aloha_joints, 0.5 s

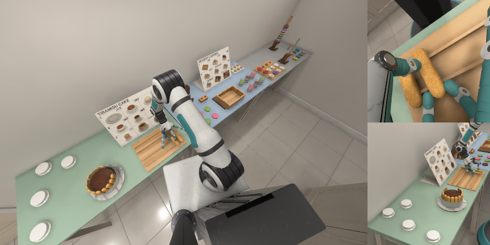R joints -19 57 96 -2 66 -2, 416 116 41, -59 -25 -77, 71 30 -64, 46, tips 0 -30 145, 106 -34 136, 20 25 145, -19 25 146, -106 -34 135. Torso joints 756. Base. Camera 9 166 888, 51 -17 -84, -31 -95 0
[-0.337, 1.002, 1.678, -0.040, 1.155, -0.035, 0.29, 0.000, -0.030, 0.145, 0.106, -0.034, 0.136, 0.020, 0.025, 0.145, -0.019, 0.025, 0.146, -0.106, -0.034, 0.135, 0.756, 0.000, 0.000, 0.000]

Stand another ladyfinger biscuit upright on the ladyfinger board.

[-0.361, 0.925, 1.746, -0.034, 1.106, -0.037, 0.25, 0.000, -0.027, 0.145, 0.095, -0.031, 0.142, 0.017, 0.023, 0.145, -0.016, 0.023, 0.145, -0.097, -0.032, 0.141, 0.756, 0.000, 0.000, 0.000]
